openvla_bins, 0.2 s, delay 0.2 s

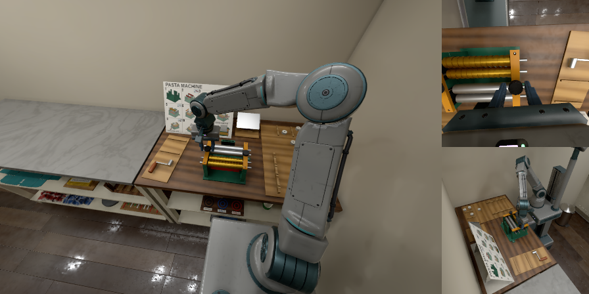R -61 5 673, 0 66 75, -100 -6 5, 39. Base. Camera 657, 0 -66 -75

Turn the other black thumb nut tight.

128 128 128 128 126 126 90 128 128 128
